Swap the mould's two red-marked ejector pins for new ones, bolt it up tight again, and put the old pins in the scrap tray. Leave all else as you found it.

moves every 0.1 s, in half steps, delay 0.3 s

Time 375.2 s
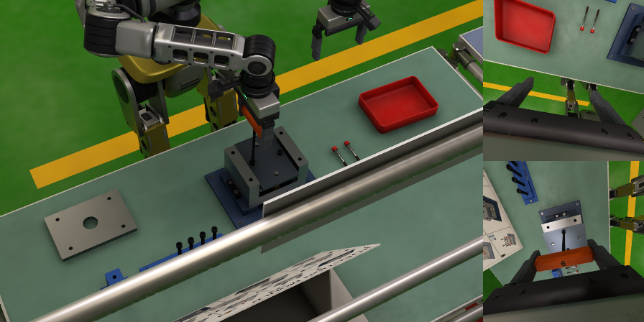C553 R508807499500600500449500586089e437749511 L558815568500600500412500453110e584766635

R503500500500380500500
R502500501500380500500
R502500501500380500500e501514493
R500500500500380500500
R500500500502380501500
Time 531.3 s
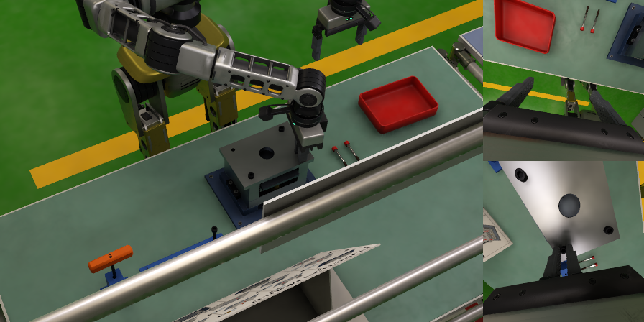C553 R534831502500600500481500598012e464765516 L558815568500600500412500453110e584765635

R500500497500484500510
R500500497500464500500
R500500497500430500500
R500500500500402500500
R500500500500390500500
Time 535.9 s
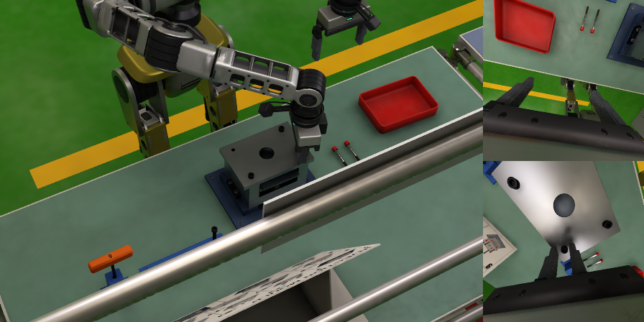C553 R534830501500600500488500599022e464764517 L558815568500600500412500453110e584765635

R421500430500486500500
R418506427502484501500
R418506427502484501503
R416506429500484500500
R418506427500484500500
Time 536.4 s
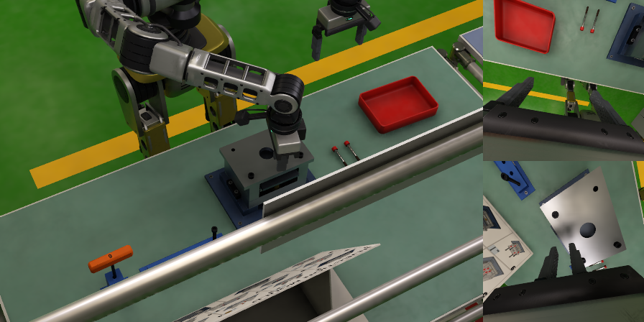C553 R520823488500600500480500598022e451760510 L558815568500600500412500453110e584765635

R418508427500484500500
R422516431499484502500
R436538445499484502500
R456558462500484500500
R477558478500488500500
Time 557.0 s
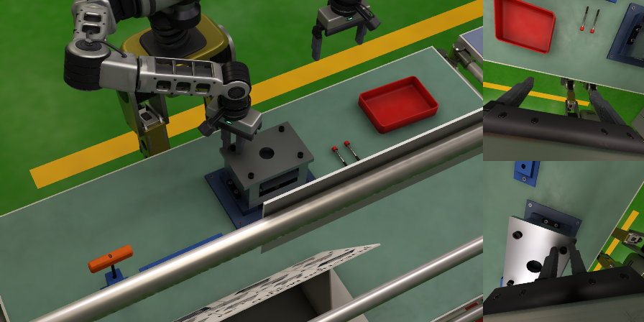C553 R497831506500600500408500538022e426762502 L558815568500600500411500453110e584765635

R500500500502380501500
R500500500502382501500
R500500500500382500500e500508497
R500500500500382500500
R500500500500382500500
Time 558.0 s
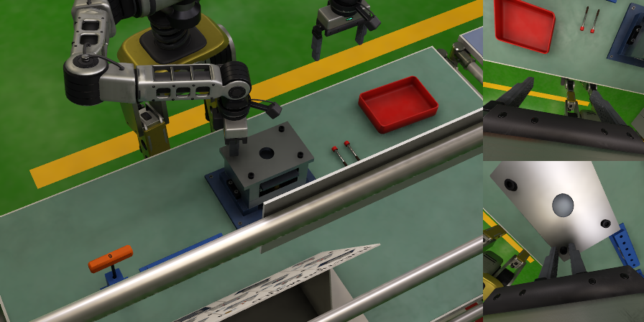C553 R497831506500600500520500402022e425770500 L558815568500600500411500453110e584765635

R500500500500382500500
R500500500500380500500
R500500500500380500500
R500500500502382501500e498506499
R500500500502382501500
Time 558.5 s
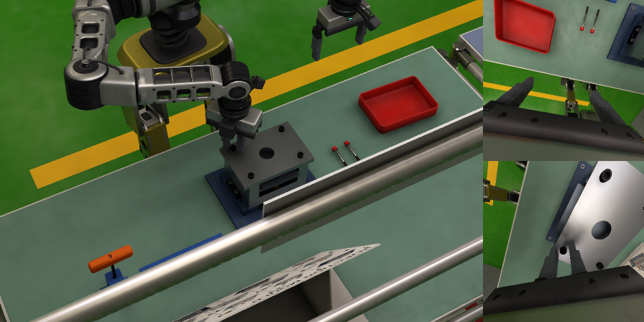C553 R497830505500600500596500472022e425773500 L558815568500600500412500453110e584765635

R500500500500382500500
R500500500500382500500
R500500500502382501500e503504500
R500500500500390500500
R500500500500430500500
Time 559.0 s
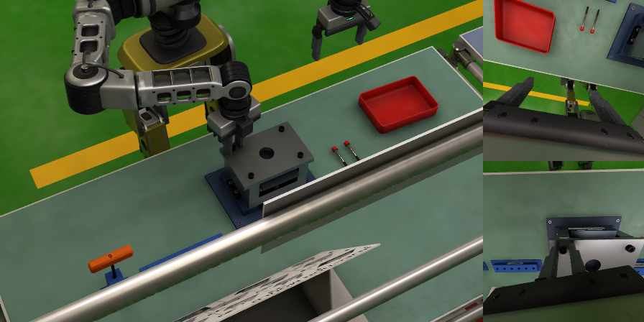C553 R497831505500600500569500572022e425775499 L558815568500600500412500453110e584765635

R500500500500472500500
hold
R500500500
R500500500500504500478
R500500500500516500500
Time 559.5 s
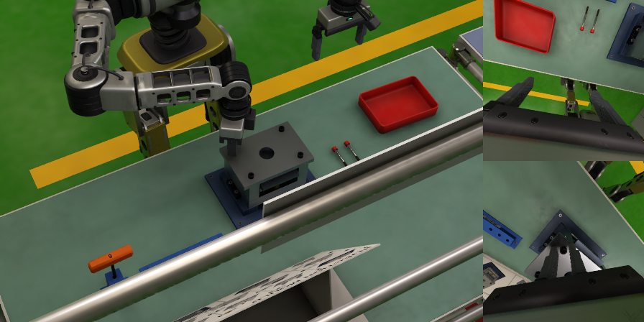C553 R497830505500600500512500599022e425776499 L558815568500600500412500453110e584765635

R500500500500536500500
R500500500500570500500
R500500500500600500500e499490502
R500500500500614500500
R500500500500618500500
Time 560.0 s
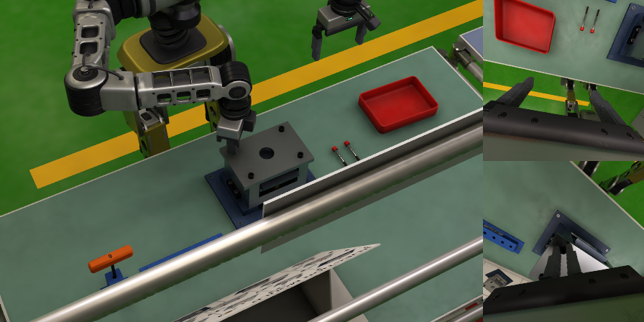C553 R497830505500600500531500595012e425776499 L558815568500600500412500453110e584765635

R500500500500620500500
R500500500500620500500e499488502
R500500500500618500500
R500500500499618502500
R500500500499618502500
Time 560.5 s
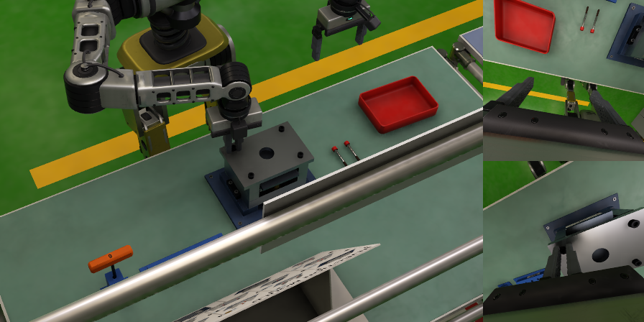C553 R497831505500600500598500520012e425775499 L558815568500600500412500453110e584766635

R500500500498618499500e500486503
R500500500498618499500
R500500500500618500500
R500500500500618500500
R500500500499618502500e502484504
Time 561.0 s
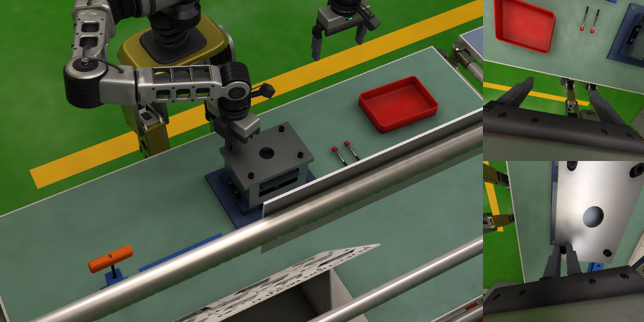C553 R497831505500600500564500423012e425772500 L558815568500600500411500453110e584765635

R500500500499618502500
R500500500499620502500
R500500500498620499500
R500500500498618499500
R500500500500618500500e503482505
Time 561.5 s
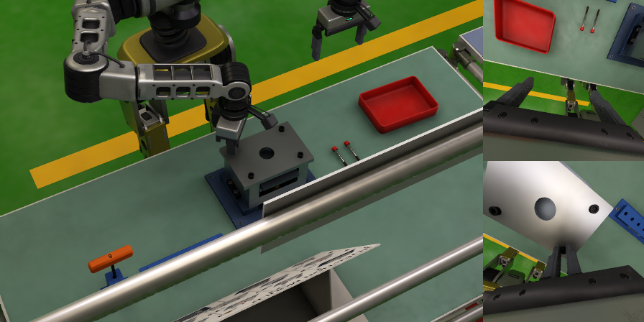C553 R497831506500600500462500407012e425768500 L558815568500600500412500453110e584765635

R500500500500618500500
R500500500499618502500
R500500500499618502500
R500500500500618500500
R500500500500618500500e504480508
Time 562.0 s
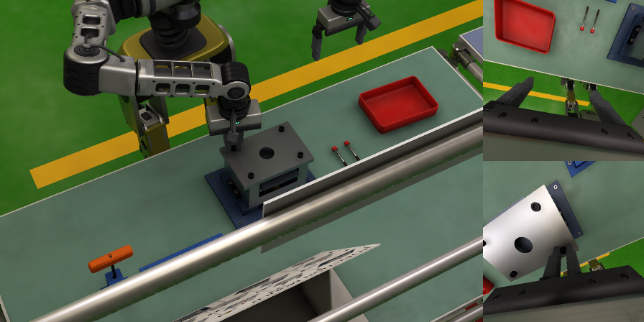C553 R497831506500600500400500490012e426765501 L558815568500600500412500453110e584765635

R500500500500620500500
R500500500500612500500
R500500500500570500500
R500500500500526500500
hold
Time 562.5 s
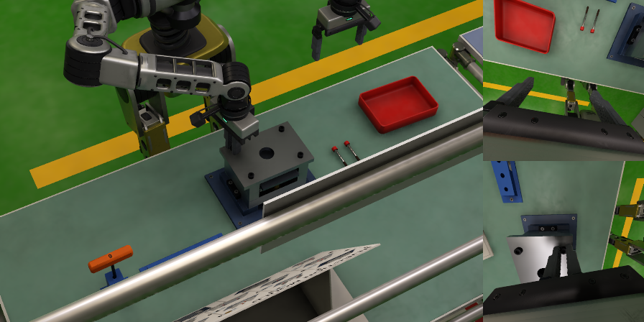C553 R497831506500600500445500583012e427761503 L558815568500600500412500453110e584766635

hold
R500500500500484500510
R500500500500462500500
R498500499500430500500
R500500500500400500500
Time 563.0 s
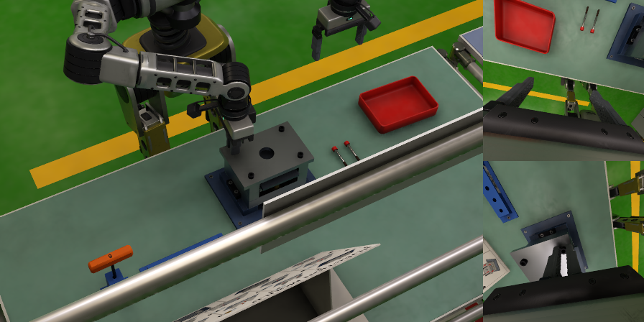C553 R497831506500600500462500593014e427759504 L558815568500600500412500453110e584765635

R500500500500384500500e499514494
R500500500500382500500
R500500500500382500500
R500500500500382500500
R500500500500382500500
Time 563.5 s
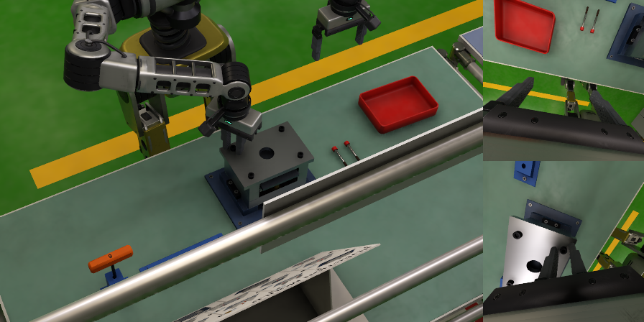C553 R497831505500600500407500538022e426763502 L558815568500600500411500453110e584765635

R500500500500382500500e500510497
R500500500500382500500
R500500500500382500500
R500500500502380501500
R500500500502380501500e500510497
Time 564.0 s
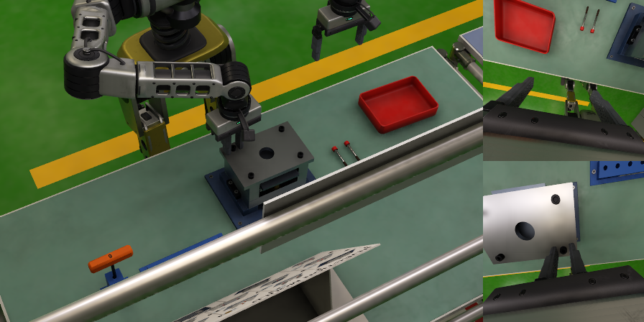C553 R497831506500600500423500436022e426767501 L558815568500600500412500453110e584765635

R500500500500382500500
R500500500500382500500
R500500500500382500500
R501500498501382498500e498508499
R500500500502382501500
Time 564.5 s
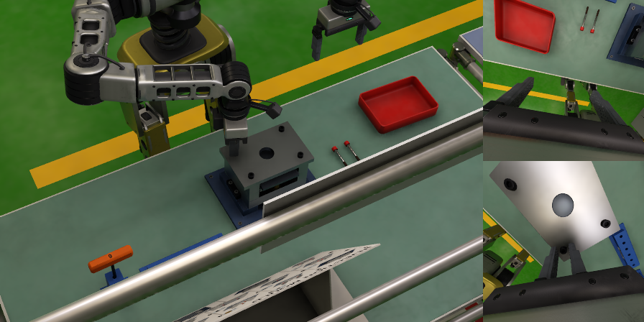C553 R497831506500600500521500402022e425770500 L558815568500600500412500453110e584765635

R500498500502382501500
R500500500500382500500
R500500500500382500500
R499500502500380500500e498504499
R500500500500380500500
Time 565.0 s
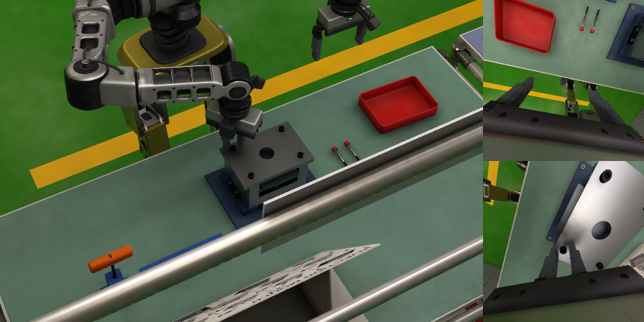C553 R497830505500600500596500472022e426773500 L558815568500600500412500453110e584766635

R500500500500382500500
R500500500502382501500
R500500500502382501500
R500500500500390500500e500502500
R500500500500430500500
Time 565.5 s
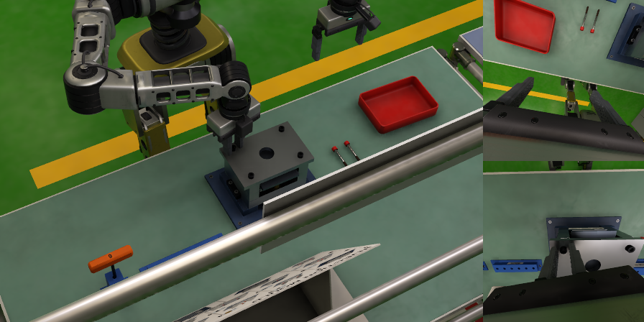C553 R497830506500600500569500572022e425775499 L558815568500600500411500453110e584765635

R500500500500474500500
R500500500500496500500
hold
R500500500500502500478
R500500500500516500500
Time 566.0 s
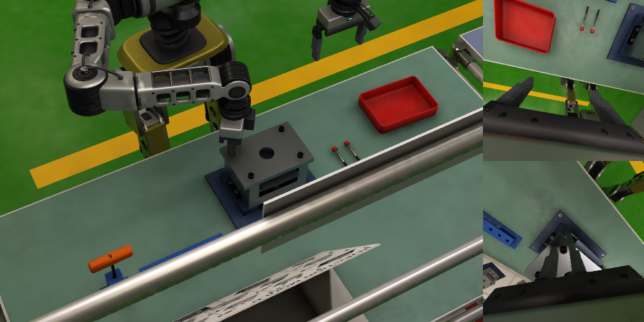C553 R497830506500600500512500599022e425776499 L558815568500600500412500453110e584765635

R500500500500536500500
R500500500500570500500
R500500500500600500500
R500500500500614500500
R500500500500618500500e503486503
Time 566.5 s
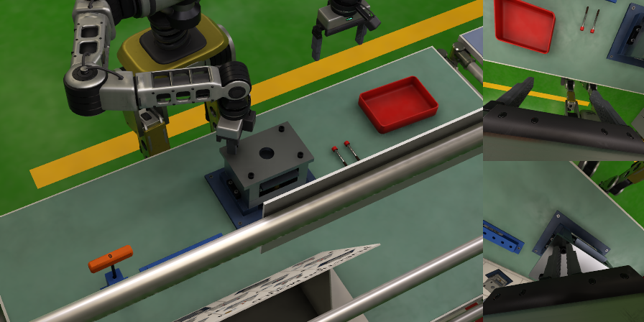C553 R497830506500600500531500595012e425776499 L558815568500600500412500453110e584765635

R500500500500618500500
R500500500500618500500
R500500500499618502500
R500500500499618502500
R500500500500618500500e500486503
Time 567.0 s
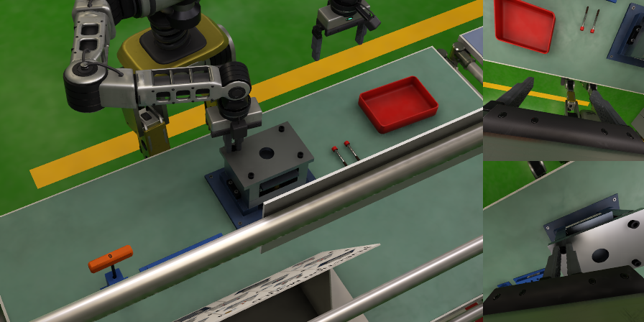C553 R497830506500600500598500521012e425774499 L558815568500600500412500453110e584765635

R500500500500620500500
R500500500500620500500
R500500500497618500500
R500500500499618502500
R500500500500618500500e502482504
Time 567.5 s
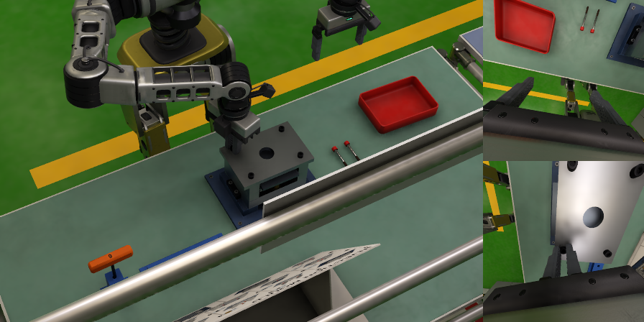C553 R497831506500600500564500423012e425772500 L558815568500600500412500453110e584765635

R500500500500618500500
R500500500498618499500
R500500500499618502500
R500500500499618502500
R500500500500618500500
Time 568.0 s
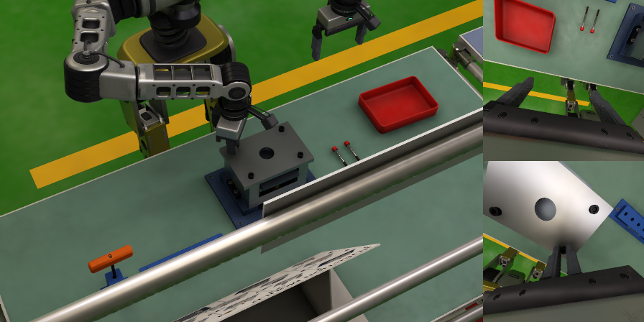C553 R497831506500600500462500407012e426768500 L558815568500600500411500453110e584765635

R500500500498618499500e501482506
R500500500500618500500
R500500500500618500500
R500500500499618502500
R500500500499618502500
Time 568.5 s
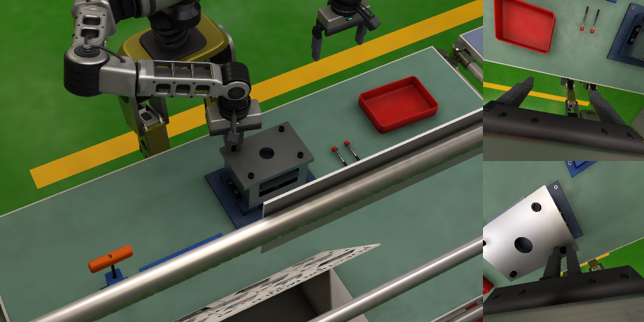C553 R497831505500600500401500490012e426765501 L558815568500600500412500453110e584765635

R500500500500620500500e504480508
R500500500500612500500
R500500500500570500500
R500500500500526500500
hold
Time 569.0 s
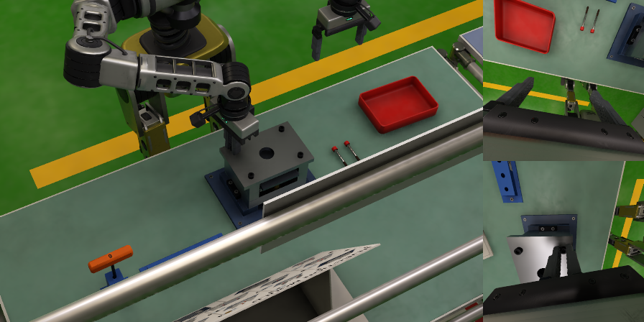C553 R497831506500600500444500583012e426761503 L558815568500600500412500453110e584765635

hold
R500500500500484500510
R500500500500464500500
R500500500500432500500
R500500500500404500500
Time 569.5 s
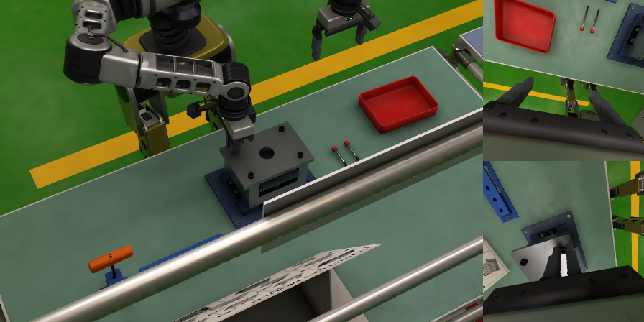C553 R497831506500600500462500592012e427760504 L558815568500600500412500453110e584766635

R500500500500390500500
R500500500500386500500e498510496
R500500500500386500500
R500500500500388500500
R500500500500388500500
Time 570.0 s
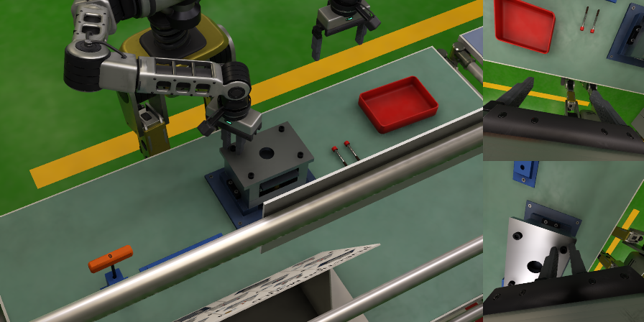C553 R497831506500600500413500550022e426763502 L558815568500600500411500453110e584766635

R500500500500386500500
R500500500502386501500
R500500500502388501500e500508497
R500500500500388500500
R500500500501388498500
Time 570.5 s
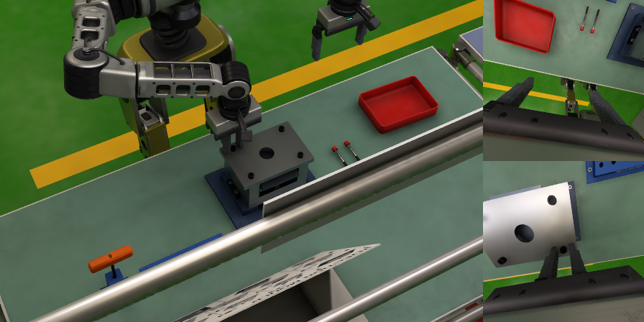C553 R497831506500600500419500442022e426767501 L558815568500600500411500453110e584765635

R500500500500386500500
R501500498500394500500
R500500500500434500500
R500500500500476500500
hold
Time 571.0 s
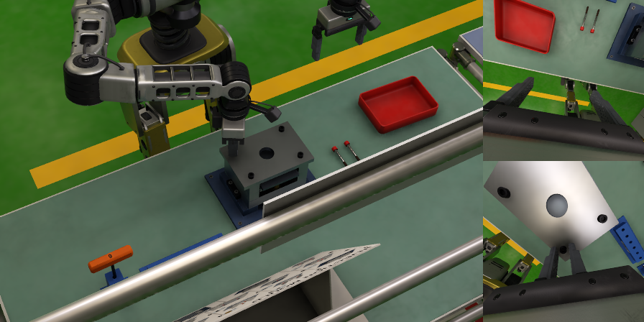C553 R497831505500600500508500400022e425770500 L558815568500600500412500453110e584765635

hold
R500500500500516500478
R500500500500536500500e500490503
R500500500500568500500
R500500500500596500500
